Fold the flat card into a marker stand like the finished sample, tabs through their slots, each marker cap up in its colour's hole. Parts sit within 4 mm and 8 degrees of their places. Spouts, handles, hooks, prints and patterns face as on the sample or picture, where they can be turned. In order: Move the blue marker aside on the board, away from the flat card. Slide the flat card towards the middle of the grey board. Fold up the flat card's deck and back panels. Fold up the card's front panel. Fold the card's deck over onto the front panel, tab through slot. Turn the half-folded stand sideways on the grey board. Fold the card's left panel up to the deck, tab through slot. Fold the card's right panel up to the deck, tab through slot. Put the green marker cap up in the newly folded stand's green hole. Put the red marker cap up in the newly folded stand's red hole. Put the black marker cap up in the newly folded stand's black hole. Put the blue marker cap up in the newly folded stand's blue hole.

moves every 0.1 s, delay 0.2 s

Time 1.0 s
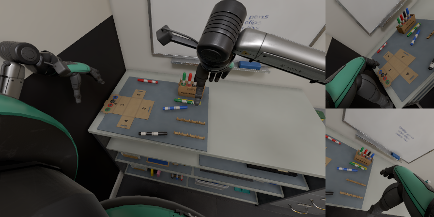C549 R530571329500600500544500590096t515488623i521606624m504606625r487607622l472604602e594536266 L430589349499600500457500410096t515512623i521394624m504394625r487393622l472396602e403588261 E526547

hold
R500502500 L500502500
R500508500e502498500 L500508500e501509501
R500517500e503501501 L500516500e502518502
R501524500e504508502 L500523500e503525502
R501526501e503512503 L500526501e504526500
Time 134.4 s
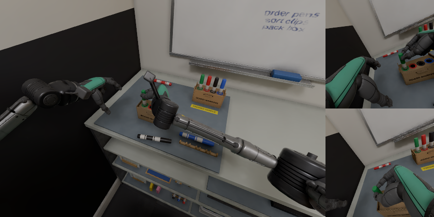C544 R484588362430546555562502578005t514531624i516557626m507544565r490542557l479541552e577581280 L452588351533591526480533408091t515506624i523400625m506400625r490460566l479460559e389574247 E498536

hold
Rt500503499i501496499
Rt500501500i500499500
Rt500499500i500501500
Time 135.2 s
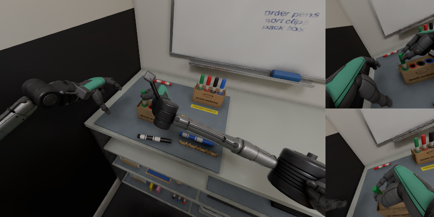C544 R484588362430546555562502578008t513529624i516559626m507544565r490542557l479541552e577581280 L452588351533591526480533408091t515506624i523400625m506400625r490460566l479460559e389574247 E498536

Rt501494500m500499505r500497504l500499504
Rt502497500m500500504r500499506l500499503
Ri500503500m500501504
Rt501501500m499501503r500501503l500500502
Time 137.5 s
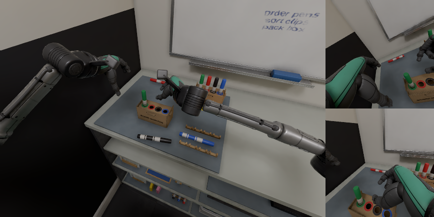C544 R500586361444574537529476593018t515523624i515570625m506544574r490541566l479539559e596565281 L462574362519594527485530406091t515506624i523400625m506400625r490460566l479460559e400573266 E498536

R521500505502482474500
R517500504502485479500
R511500502501490486500
R506500501501495492500
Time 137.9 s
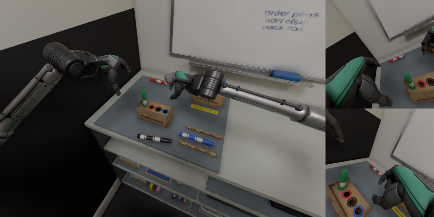C544 R512587363471592527487469594018t515524624i515570625m506544574r490541566l479539559e602552281 L462574362519594527485530406091t515506624i523400625m506400625r490460566l479460559e400573266 E498536

hold
R501500500
hold
hold
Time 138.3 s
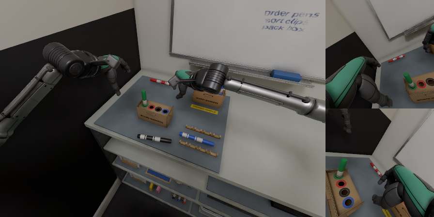C544 R515587364479594526478469592018t515524624i515570625m506544574r490541566l479539559e602551281 L462574362519594527485530406091t515506624i523400625m506400625r490460566l479460559e401573266 E498536

E508500
E531499
E564497
E596494
E615493
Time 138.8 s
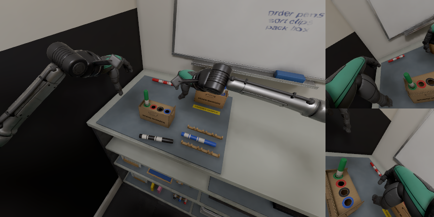C544 R520587363480594527481469593018t515524624i515570625m506544574r490541566l479539559e604551278 L466574363520594527482530406091t515506624i523400625m506400625r490460566l479460559e402573269 E500536

E614493
E594495
E560497
hold
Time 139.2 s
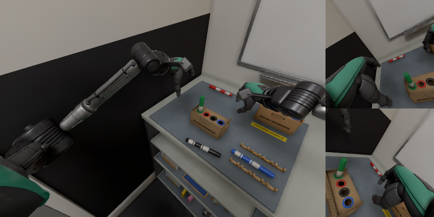C542 R580588339494594533526469592018t515524624i515570625m506544574r490541566l479539559e616552225 L532575363530594514441530425091t515506624i523400625m506400625r490460566l479460559e432574310 E527535

hold
hold
hold
hold
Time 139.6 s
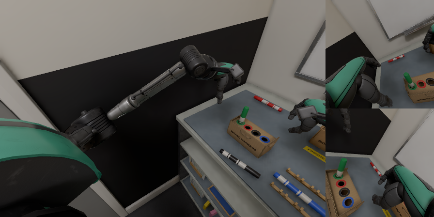C540 R596588326499594534539469587018t515524624i515570625m506544574r490541566l479539559e614552207 L552576357532594510431530435091t515506624i523400625m506400625r490460566l479460559e446574319 E536534

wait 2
B501501493
B502503481
B504504467
B505506455
R500500500 B506507444
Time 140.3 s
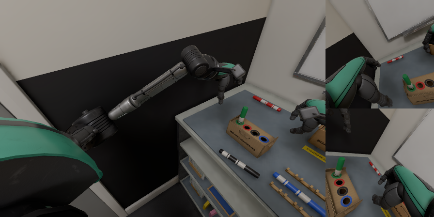C540 R596588326499594534539469587018t515524624i515570625m506544574r490541566l479539559e614552207 L553576357532594510430530435091t515506624i523400625m506400625r490460566l479460559e446574319 E536534

B507509435
B509510428
B509510424
B509510422
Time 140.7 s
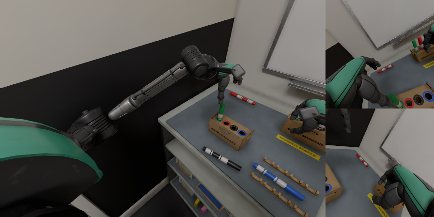C540 R596588326499594534539469587018t515524624i515570625m506544574r490541566l479539559e614552205 L553576357532594510430530435091t515506624i523400625m506400625r490460566l479460559e449574321 E536534

B509510423
B509510427
B508508433
B506507442
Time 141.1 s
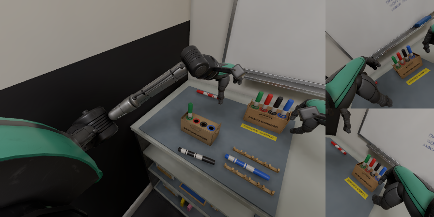C540 R596589326499594534539469587018t515524624i515570625m506544574r490541566l479539559e614552205 L553576357532594510430530435091t515506624i523400625m506400625r490460566l479460559e448574321 E536534

B505506452
B504505464
B503503477
hold
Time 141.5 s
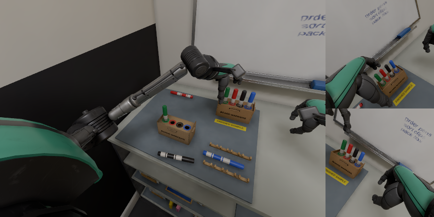C540 R596589326499594534539469587018t515524624i515570625m506544574r490541566l479539559e614552206 L553576357532594510430530435091t515506624i523400625m506400625r490460566l479460559e447574320 E536534

hold
hold
hold
hold
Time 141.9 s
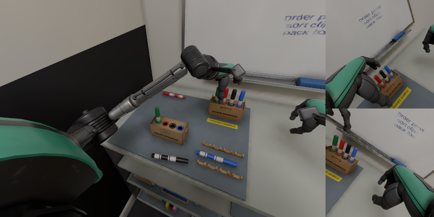C540 R596589326499594534539469587018t515524624i515570625m506544574r490541566l479539559e614552207 L553576357532594510430530435091t515506624i523400625m506400625r490460566l479460559e446574319 E536534

hold
Lt500501500i500499500m500502500
Lt500502500i498498500m499517497
Lt500504499i495496499m499545481
Lt500504499i493496499m500549462
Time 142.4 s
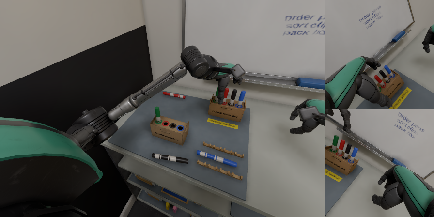C540 R596589326499594534539469587018t515524624i515570625m506544574r490541566l479539559e614552207 L553576357532594510430530435091t515507624i523399625m506404625r490460566l479460559e446574319 E536534

Lt500504499i494496499m501537458
Lm501515470
Lm501504488
Lm500501493
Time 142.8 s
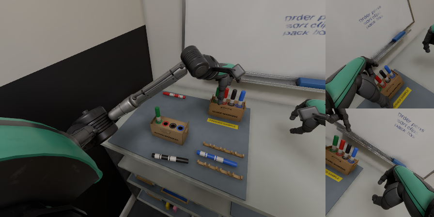C540 R596589326499594534539469587018t515524624i515570625m506544574r490541566l479539559e614552207 L553576357532594510430530435072t515512623i516394624m506456582r490460566l479460559e446574319 E536534

Li500501500
L498501502t500494502i500506502
L494502507500499501500t500489501i500511501
L487505514499497502500t500489501i500512500
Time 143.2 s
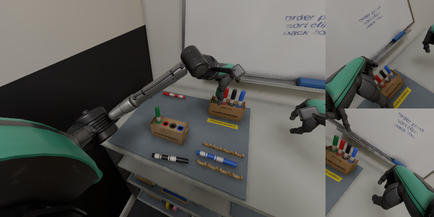C540 R596589326499594534539469587018t515524624i515570625m506544574r490541566l479539559e614552207 L553576357532594510430530435071t515512623i515396624m506456575r490460566l479460559e446574319 E536534

L481507521498496503500t500489500i500510500
L475510529498495504500t500490500i500510500
L470512535498495504500t500488500i500513500
L467514538497494505500t500488500
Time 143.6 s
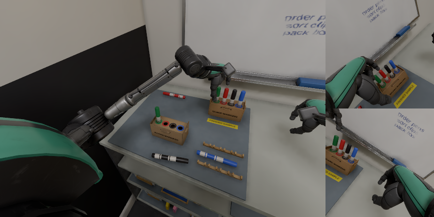C540 R596588326499594534539469587018t515524624i515570625m506544574r490541566l479539559e614552207 L545579366528596509433526431048t515497625i515411626m506457575r490460566l479460559e442573319 E536534

L466515539497493505500t500489500i500511500
L467514539497493505500t500490500i500510500
L468513537498494505500t500491500i500505500
L469512537498494505500t500497500
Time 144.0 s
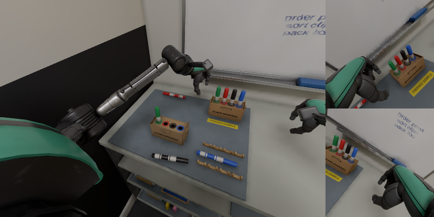C540 R596588326499594534539469587018t515524624i515570625m506544574r490541566l479539559e614552207 L531585381520598507438518424027t515483625i516426626m506457575r490460566l479460559e437571320 E536534

L468514538498494505500t500496499i500507499m500500499
L467514539498493505500t500499500i500503500
L466514539498493505500t500496499i500504499
L467514538498494505500t501487498i501510498m500500498r500500498l500500498
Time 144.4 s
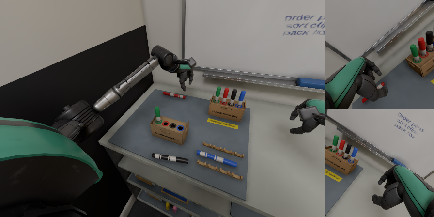C540 R596589326499594534539469587018t515524624i515570625m506544574r490541566l479539559e614552207 L517591397513599505444511418019t515478624i516432625m506457574r490460566l479460559e436568321 E536534

L469513536498494505500t500498500i500502500m500500501r499500500l500501500
L470513536498494505500t500493499i500507499m500500499r500500499l500500499
L469514536498494505500t499506501i499493501m500500502r500500501l500500501
L472516533498494504500i499494501
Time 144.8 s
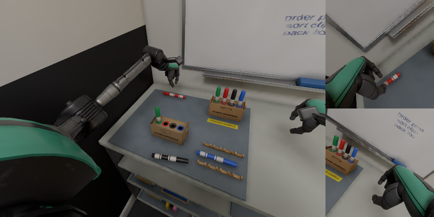C540 R596588326499594534539469587018t515524624i515570625m506544574r490541566l479539559e614552207 L504596411507600502450505414010t516471623i516436624m506457573r490460565l479461559e439566322 E536534

L478519526499495504500r500500501
L486520517500497503500
L493519509
L497516504
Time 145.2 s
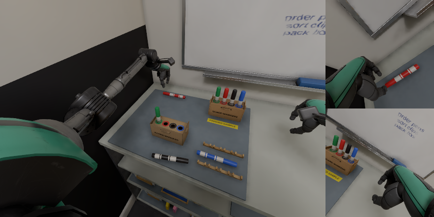C540 R596589326499594534539469587018t515524624i515570625m506544574r490541566l479539559e614552207 L493605423501600499456499410017t515476624i515430625m506457575r490460566l479461559e448561326 E536534

L499511501
L500506500500499500500
hold
L500500500
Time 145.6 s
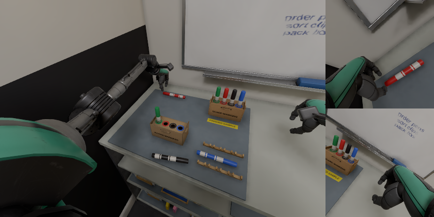C540 R596588326499594534539469587018t515524624i515570625m506544574r490541566l479539559e614552207 L492610424501600499457499410017t515476624i515430625m506457575r490460566l479461559e450562325 E536534

hold
hold
L500502499
L500505499
L500509500
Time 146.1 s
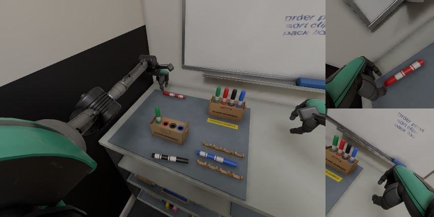C540 R596589326499594534539469587018t515524624i515570625m506544574r490541566l479539559e614552207 L492611424501600499457499410017t515476624i515430625m506457575r490460566l479461559e450562325 E536534

L500514500
L500516500
L500515500
L500511500
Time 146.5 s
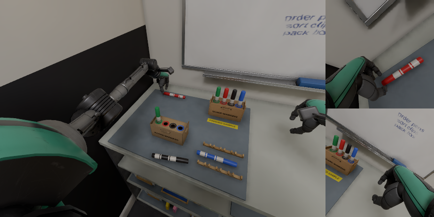C540 R596589326499594534539469587018t515524624i515570625m506544574r490541566l479539559e614552207 L492616424501600499457499410017t515476624i515430625m506457575r490460566l479461559e451564325 E536534

L500507499
L500503499
L500501500
hold
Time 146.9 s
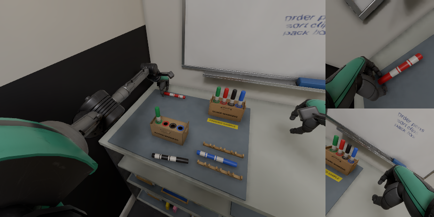C540 R596588326499594534539469587018t515524624i515570625m506544574r490541566l479539559e614552207 L492620424501600499457499410017t515476624i515430625m506457575r490460566l479461559e452565325 E536534

hold
Lt500497500i500503500
Lt500495500i500505500
hold
Lt500496500i500506500
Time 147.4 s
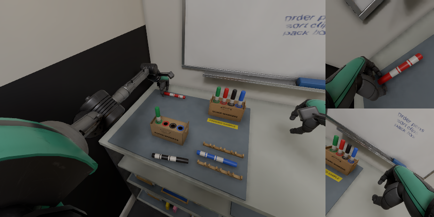C540 R596589326499594534539469587018t515524624i515570625m506544574r490541566l479539559e614552207 L492620424501600499457500410015t515474624i515432626m506457575r490460566l479461559e452565325 E536534

Lt500496500i500506500
Li500506500
Lt500497500i501507499
Lt500496500i501507499
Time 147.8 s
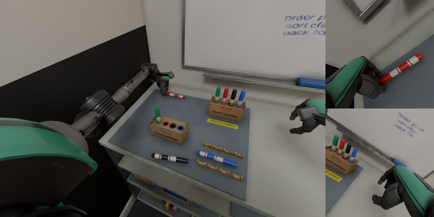C540 R596589326499594534539469587018t515524624i515570625m506544574r490541566l479539559e614552207 L492620424501600499457500410008t515470624i515436626m506457575r490460566l479461559e452565325 E536534

Lt500501500i501504499
Lt500495498i501507498m500500499r500500499
Lt501489496i502512496m500500497r500500497l500500498
Lt501485495i502514495l501500497
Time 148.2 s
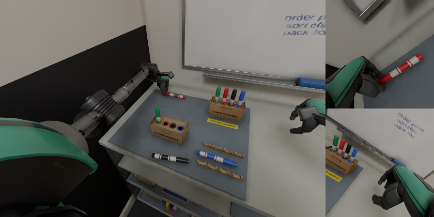C540 R596589326499594534539469587018t515524624i515570625m506544574r490541566l479539559e614552207 L492620424501600499457500409006t515469624i516440626m506457575r490460566l479461559e452565325 E536534

Lm500500497r500500497
Lm500500497r500500497l501499498
Lt502487496m500500497r500500497l501499498
Lm500500497r500500497l500500498
Lm500500497r500500497l500500498
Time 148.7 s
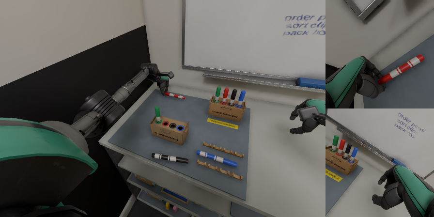C540 R596588326499594534539469587018t515524624i515570625m506544574r490541566l479539559e614552207 L492620424501600499457499410004t515467624i516440625m506456570r490460562l479460556e452565325 E536534

hold
Lm500500497r500499497l500499498
hold
Lm500500497l500499498
hold
L500498500m500499498r499499499l500499499
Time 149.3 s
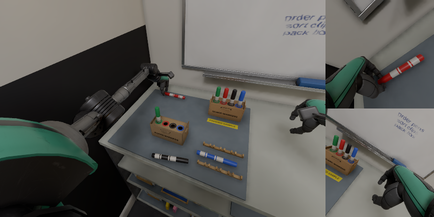C540 R596588326499594534539469587018t515524624i515570625m506544574r490541566l479539559e614552207 L492620424501600499457499410004t515467624i516441625m506456565r490459557l478459552e452565325 E536534

L500493499501500501500
L500485495503500504500
L501477489505501508500m500499499r500498499e476501497
L502469480509502514500
L504465471513504520500
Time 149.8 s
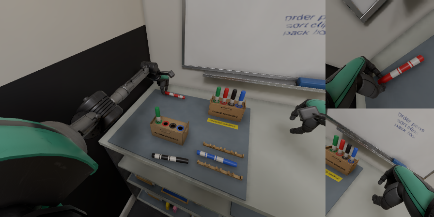C541 R596589326499594534539469587018t515524624i515570625m506544574r490541566l479539559e614552207 L492617423498600501457500410004t515467624i516441625m506455564r490459556l478458551e450565324 E536534

L505463464516504524500
L505462461518504527500
L505462460519505529500
L505462460519505530500
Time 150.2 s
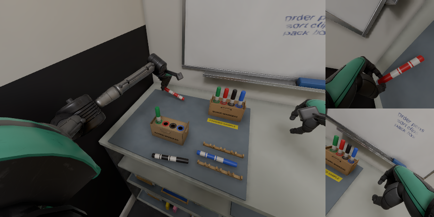C540 R596589326499594534539469587018t515524624i515570625m506544574r490541566l479539559e614552207 L492601412468592522452504412005t515467624i516441625m506454563r490457556l478458551e435565322 E536534

L504462460518504530500
L503463460518504529500
L503465458519504529500
L502468456518504528500
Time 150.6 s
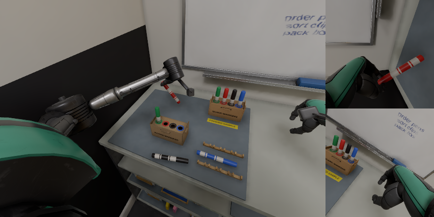C540 R596589326499594534539469587018t515524624i515570625m506544574r490541566l479539559e614552207 L493586398440567544444505417005t515467624i516441625m506454563r490457556l478458551e432563322 E536534

L502476454515503524500
L501485452512502519500e503499501
L501494449509501514500
L501498450507501511500e507512497
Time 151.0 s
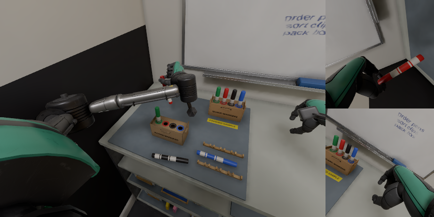C540 R596589326499594534539469587018t515524624i515570625m506544574r490541566l479539559e614552207 L494572378425524562437502422005t515467624i516441625m506454563r490457556l478458551e432562322 E536534

L502502457505500508500e508534487
L501503465503500507500e508545478
L500505471503499506500e507542476
L499507477503499505500e505530481
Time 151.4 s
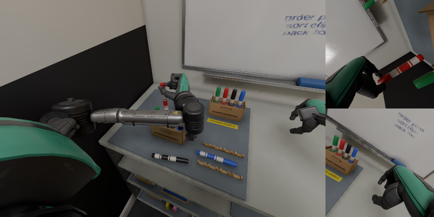C540 R596589326499594534539469587018t515524624i515570625m506544574r490541566l479539559e614552207 L495570360425508565435501424005t515467624i516441625m506454563r490457556l478458551e434568320 E536534

L500509483e503520486
L500509491501500502500e501513490
L500506497e500508493
L500504500
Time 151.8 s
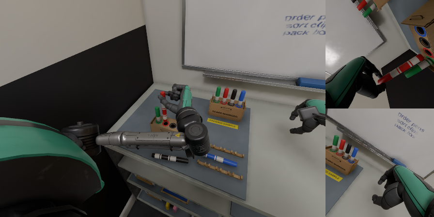C540 R596588326499594534539469587018t515524624i515570625m506544574r490541566l479539559e614552207 L495573350424501565435499424005t515467624i516441625m506454563r490457556l478458551e435583311 E536534

hold
hold
hold
hold
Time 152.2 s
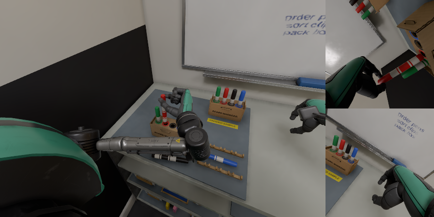C540 R596588326499594534539469587018t515524624i515570625m506544574r490541566l479539559e614552207 L495575349424500565435499424005t515467624i516441625m506454563r490457556l478458551e435584310 E536534

L501499500e502503497
L501499501e502505495
Le502506494
L500501500
L500503500e501507494
L500505500e500508492
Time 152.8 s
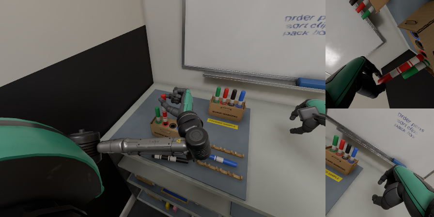C540 R596589326499594534539469587018t515524624i515570625m506544574r490541566l479539559e614552207 L495575350424500565435499424005t515467624i516441625m506454563r490457556l478458551e436585308 E536534

L500506499e500507492
L500504499e500505493
L500503500e500504496
L500501500
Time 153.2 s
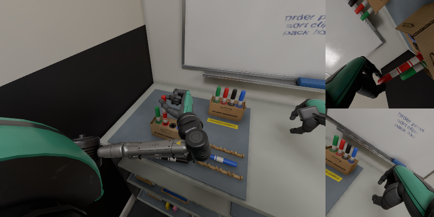C540 R596588326499594534539469587018t515524624i515570625m506544574r490541566l479539559e614552207 L495577350424500565435499424005t515467624i516441625m506454563r490457556l478458551e436589305 E536534

hold
hold
L499503500
L499507500e499506492
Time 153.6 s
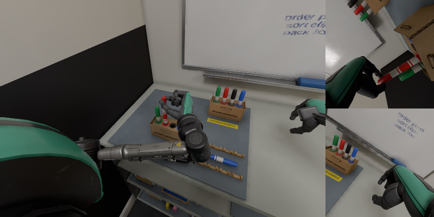C541 R596588326499594534539469587018t515524624i515570625m506544574r490541566l479539559e614552207 L495577350424500565435499424005t515467624i516441625m506454563r490457556l478458551e435589304 E536534

L499514500500499499500e499512485
L499519500e499514482
L500521500e498513481
L500521500e498512481
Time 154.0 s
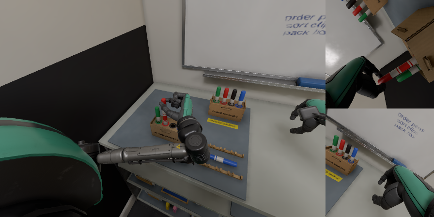C540 R596588326499594534539469587018t515524624i515570625m506544574r490541566l479539559e614552207 L495582350424501565435499424005t515467624i516441625m506454563r490457556l478458551e435593300 E536534

L499517500500500499500e498510484
L499512499e499508488
L500506500e499504493
L500503500
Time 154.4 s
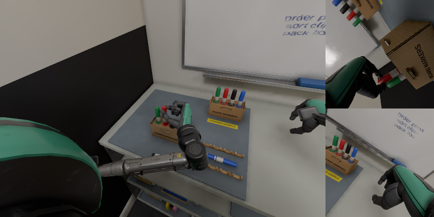C540 R596589326499594534539469587018t515524624i515570625m506544574r490541566l479539559e614552207 L495590350424501565435500424005t515467624i516441625m506454563r490457556l478458551e435597293 E536534

hold
hold
L500500500
hold
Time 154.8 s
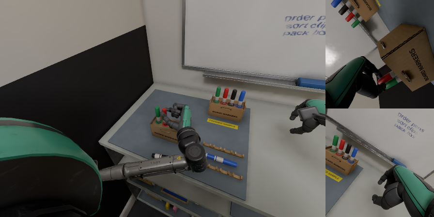C540 R596589326499594534539469587018t515524624i515570625m506544574r490541566l479539559e614552207 L495591350424501565435500424005t515467624i516441625m506454563r490457556l478458551e434598292 E536534

Lt502490497i502510497
Lt501497499i501503499
Lt500501500i500499500
Li499499500
Lt499502500i499498500
Lt500502500i500498500
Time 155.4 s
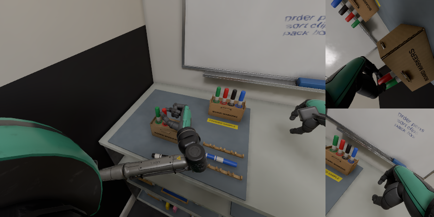C540 R596589326499594534539469587018t515524624i515570625m506544574r490541566l479539559e614552207 L495591350424501565435500424007t515469624i516439626m506454563r490457556l478458551e434598292 E536534

Lt500506500i500493500m500500502r500501501l500501501
Lt500507501i500492500m500502506r500501502l500500503
Lt500505501m500501504r500502506l500501504
Lm500501507r500501504l501502506
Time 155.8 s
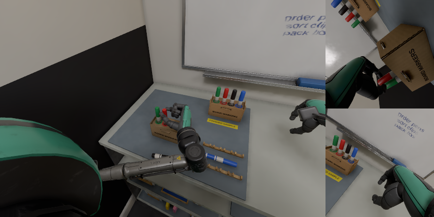C540 R596589326499594534539469587018t515524624i515570625m506544574r490541566l479539559e614552207 L495591350424501565435500424015t515474624i515433626m506455565r490458557l478459552e434598292 E536534

Lm500499504r500502504
Lm500500505r500502504l500501502
Lm500501503l500500502
Lm500501503r500500502
